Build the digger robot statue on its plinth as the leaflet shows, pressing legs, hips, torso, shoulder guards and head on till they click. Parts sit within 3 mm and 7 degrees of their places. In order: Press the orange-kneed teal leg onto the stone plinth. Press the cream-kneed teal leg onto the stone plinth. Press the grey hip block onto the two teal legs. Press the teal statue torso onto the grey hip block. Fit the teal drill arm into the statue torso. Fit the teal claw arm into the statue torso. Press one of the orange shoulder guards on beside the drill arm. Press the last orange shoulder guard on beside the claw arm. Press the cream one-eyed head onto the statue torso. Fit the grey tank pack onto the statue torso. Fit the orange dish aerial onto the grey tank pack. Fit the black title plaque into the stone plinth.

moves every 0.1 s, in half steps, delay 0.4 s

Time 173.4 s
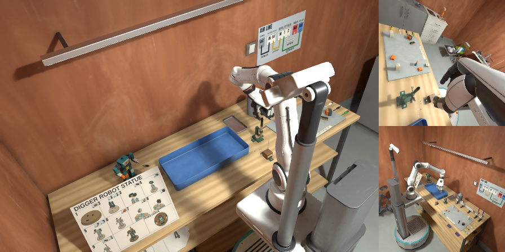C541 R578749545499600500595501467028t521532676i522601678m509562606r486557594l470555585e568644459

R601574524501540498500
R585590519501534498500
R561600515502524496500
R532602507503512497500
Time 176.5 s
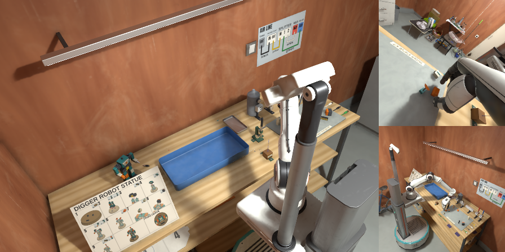C541 R625801558500600500556500417028t522532676i522601678m509562606r486557594l470555585e588676499

R499506497t500506500i500494500
R498508499t500506500i500493500
Ri500493500
R498508499501500503500t500505500i501491499
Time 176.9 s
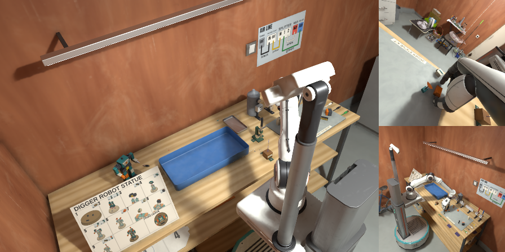C541 R625804558500600499557499418026t522533677i521600678m509562606r486557594l470555585e588679501

R498506499t500505500i501490499
Rt500505500i501489499
Rt499501499i500496499
Rt500504498i501493498m500500499r500500499l500500499
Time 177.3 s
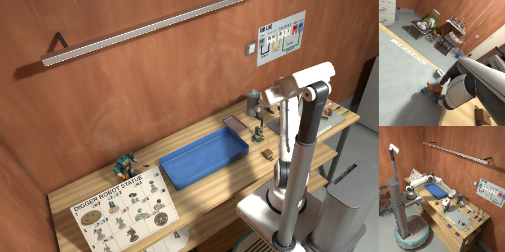C541 R625804558501600499557499418018t522540677i521598679m509562606r486557594l470555585e588679501

Rt500508497i501489497m500499495r500500496l501500496
Rt501509498
R496502498m500500495r500500496l501501496
R496492498m500500495r500500496l501501496
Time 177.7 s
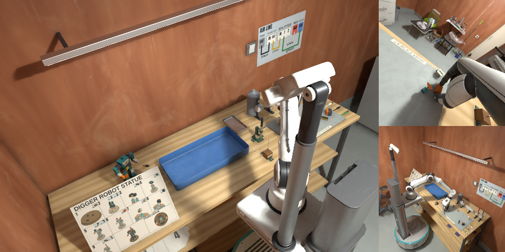C541 R625804558501600499557499418013t522543677i521593679m509562606r486557594l470555585e588679501

R498476499r500500496
R498450499m500500496r500501496l500501497
R499430497m500500496r499501496l500501497
R499412497m500500496r499501496l500501497
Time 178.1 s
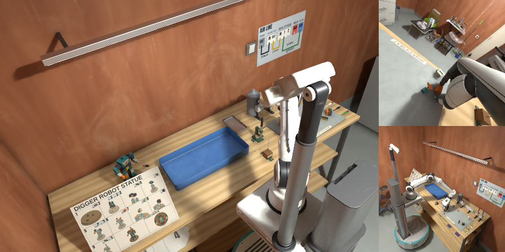C541 R625804558500600499557499418012t522544676i521593679m509561600r486557590l470556581e588679501

R497398497m500500496r499501496l500501497
R481388494500492500500
R461390490500484500500m500501497r500502498l500501498
R431406483498472499500
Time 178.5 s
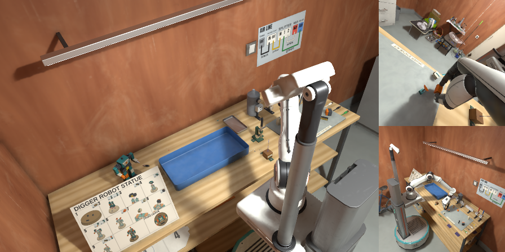C541 R625795558500600500557500418012t522543677i521592678m510562595r486557585l470557576e588674497

R408424480498462499500m499502499r500502499l500501499
R395438476498458499500
R389448474498454499500
R387458473498454499500
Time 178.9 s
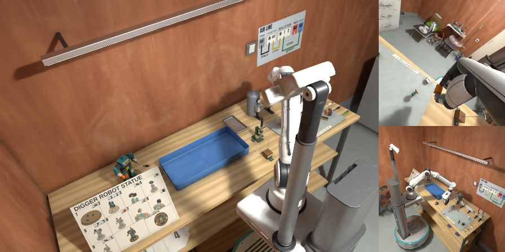C541 R621772557499600501562501421012t522543677i521592678m510562590r486558581l469558573e584662487

R386464472498454499500
R383468473499452502500
R383472473499452502500
R385474474499452502500
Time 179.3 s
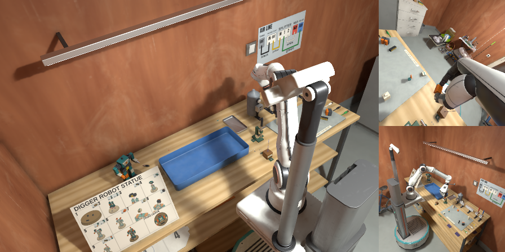C541 R599758553500600500583500445013t522543677i521592678m509564589r486560580l469559572e574650473

R383478473499450502500
R383480473499450502500
R383482473499452502500
R383484473498450504500
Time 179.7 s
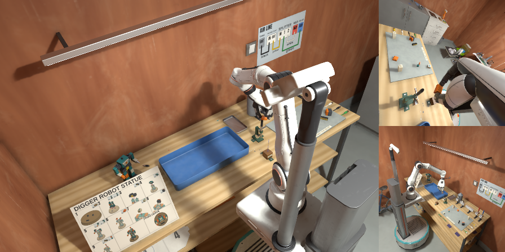C541 R573751547501600500598499479013t522543677i521592678m509564589r486560580l469559572e566644459

R381486473498450504500
R382486475500450504500
R382488475500450504500
R381488473500450504500
